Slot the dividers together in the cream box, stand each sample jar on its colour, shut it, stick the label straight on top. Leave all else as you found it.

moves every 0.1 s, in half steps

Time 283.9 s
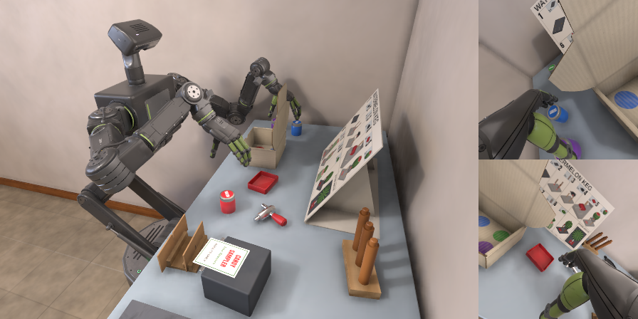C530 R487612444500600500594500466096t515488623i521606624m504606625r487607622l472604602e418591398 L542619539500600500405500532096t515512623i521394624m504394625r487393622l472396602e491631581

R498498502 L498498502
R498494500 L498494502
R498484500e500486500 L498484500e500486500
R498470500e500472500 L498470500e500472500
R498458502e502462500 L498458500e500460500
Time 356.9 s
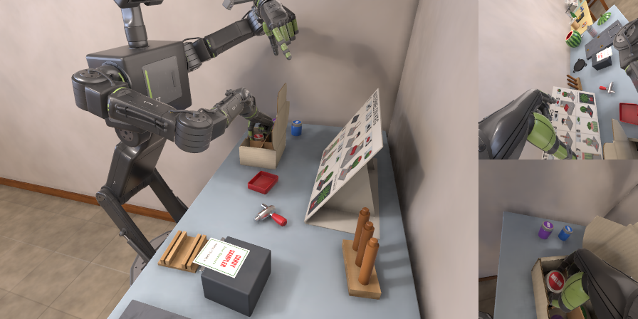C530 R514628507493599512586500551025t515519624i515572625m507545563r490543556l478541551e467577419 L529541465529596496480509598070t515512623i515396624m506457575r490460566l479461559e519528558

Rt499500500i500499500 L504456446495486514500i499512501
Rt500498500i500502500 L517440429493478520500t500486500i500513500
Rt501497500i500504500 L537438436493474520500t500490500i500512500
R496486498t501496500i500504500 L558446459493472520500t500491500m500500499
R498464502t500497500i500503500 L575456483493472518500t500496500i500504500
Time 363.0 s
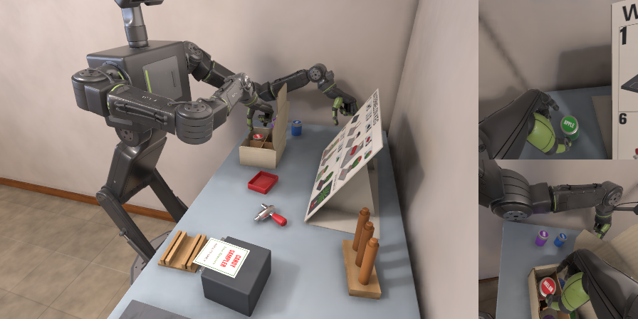C530 R514615507493599512586500551032t516515624i515578625m507544574r490540566l478540559e468571418 L600618516501591459400500498038t515490624i515417625m506457575r490460566l479461559e509602562

hold
hold
L498496498
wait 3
L500514494
L501532488
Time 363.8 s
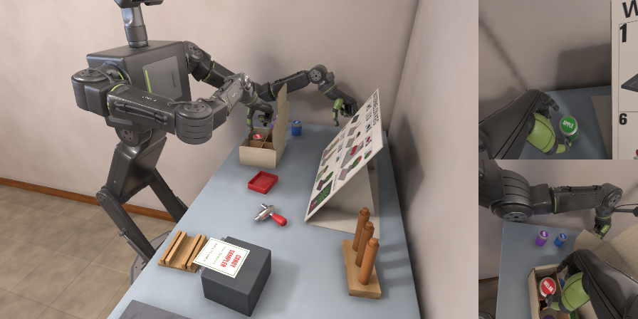C530 R514615508493599512586500551032t516515624i515578625m507544574r490540566l478540559e468571418 L601620515501591459400500498038t515490624i515417625m506457575r490460566l479461559e509602561

L501536486
L499528486
L497522488
L496516490
L496508494
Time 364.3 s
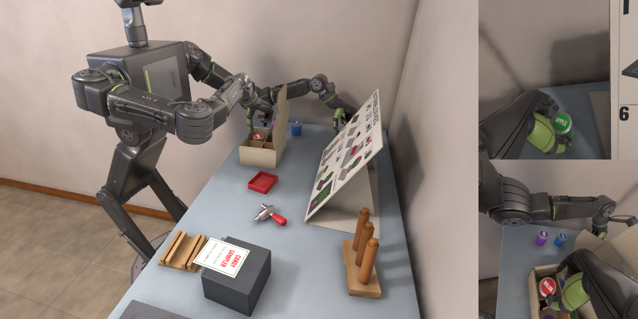C530 R514615507493599512586500551032t516515624i515578625m507544574r490540566l478540559e468571418 L601627512501591459400500498038t515490624i515417625m506457575r490460566l479461559e508604559

hold
hold
Lt500495500i500505500
hold
Lt500495500i500505500
Lt500496500i500505500
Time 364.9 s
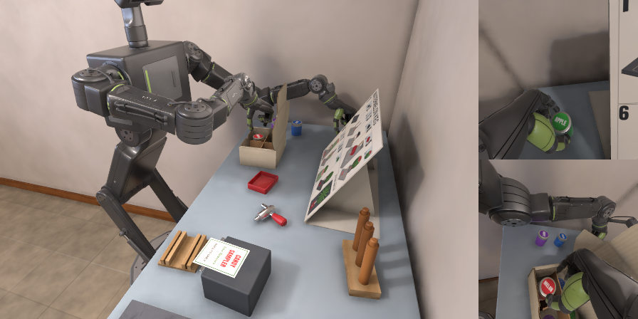C530 R514615507493599512586500551032t516515624i515578625m507544574r490540566l478540559e468571418 L601628512501591459400500498030t515485624i515422625m506457575r490460566l479461559e507605558

Lt500497500i500505500
Lt500497500i500505500
Lt500496500i500505500
Lt500498500i500503500
Lt501491499i501509499m500500498r500500498l500500499
Lt501484497i502515496m500500497r500500497l500500497
Lt501483497i502516496m500500497r500500497
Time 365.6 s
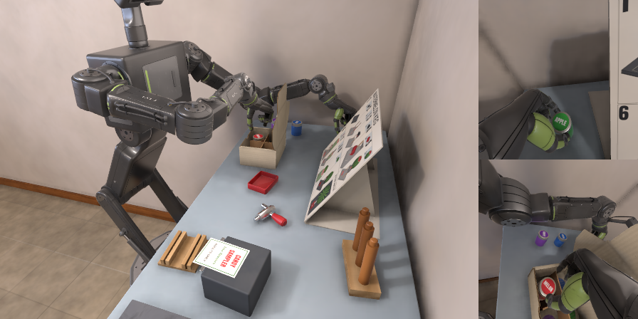C530 R514615507493599512586500551032t516515624i515578625m507544574r490540566l478540559e468571418 L601628512501591459400500498025t515482624i515428625m506457573r490460564l479460558e507605558

Lt501481496i502518496m500500497r500500497l501500497
Lm500500497r500500497
Lm500500497r500500497l501499498
Lm500500497r500500497l500500498
R494496492 L498492500
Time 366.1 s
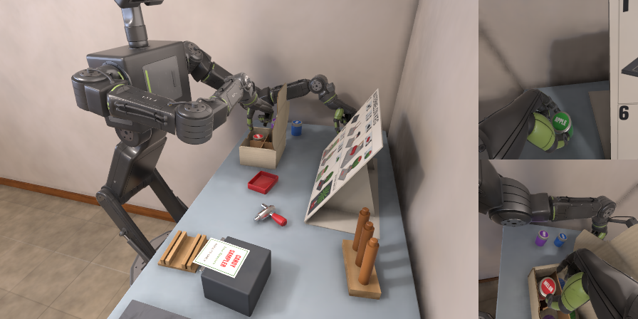C530 R514615507493599512586500551032t516515624i515578625m507544574r490540566l478540559e468571418 L601628512501591459400500498024t515481624i515428625m506457568r490460560l479460554e507605558

R482482459 L498468500m500500497r500499497l500500498
R468466423502500500500 L498438498
R460460404e454480410 L498418494m500500497
R459462402e448476412 L498410490m500499498r499499499l500499499
R461464402e440476415 L497402486
